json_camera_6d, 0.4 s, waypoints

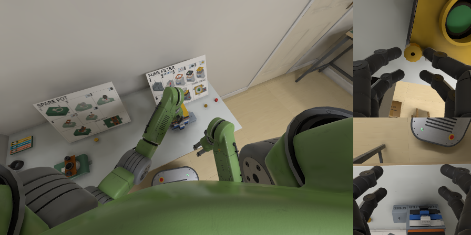R 154 157 687, 0 44 90, -91 37 -19, 79, tips 18 -48 147, 18 47 146, -18 48 147, -18 -48 147. L -15 26 774, 0 45 89, 82 -51 26, 29, tips 19 23 147, 18 -23 147, -18 -19 146, -18 20 146. Base. Camera 863, 0 -45 -89
{"right": {"position": [0.154, 0.157, 0.687], "rotation": [0.413, 0.816, -0.403, -0.911, 0.369, -0.186], "gripper": 0.079, "thumb": [0.018, -0.048, 0.147], "index": [0.018, 0.047, 0.146], "middle": [-0.018, 0.048, 0.147], "ring": [-0.018, -0.048, 0.147]}, "left": {"position": [-0.015, 0.026, 0.774], "rotation": [-0.568, -0.734, 0.372, 0.823, -0.506, 0.258], "gripper": 0.029, "thumb": [0.019, 0.023, 0.147], "index": [0.018, -0.023, 0.147], "middle": [-0.018, -0.019, 0.146], "ring": [-0.018, 0.020, 0.146]}, "base": [0.000, 0.000, 0.000]}

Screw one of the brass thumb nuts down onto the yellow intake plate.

{"right": {"position": [0.154, 0.157, 0.687], "rotation": [0.414, 0.817, -0.403, -0.910, 0.370, -0.185], "gripper": 0.080, "thumb": [0.018, -0.048, 0.147], "index": [0.018, 0.048, 0.146], "middle": [-0.018, 0.048, 0.147], "ring": [-0.018, -0.048, 0.147]}, "left": {"position": [-0.008, 0.017, 0.779], "rotation": [-0.960, -0.252, 0.125, 0.281, -0.858, 0.429], "gripper": 0.029, "thumb": [0.019, 0.022, 0.147], "index": [0.018, -0.022, 0.147], "middle": [-0.018, -0.021, 0.146], "ring": [-0.018, 0.023, 0.147]}, "base": [0.000, 0.000, 0.000]}
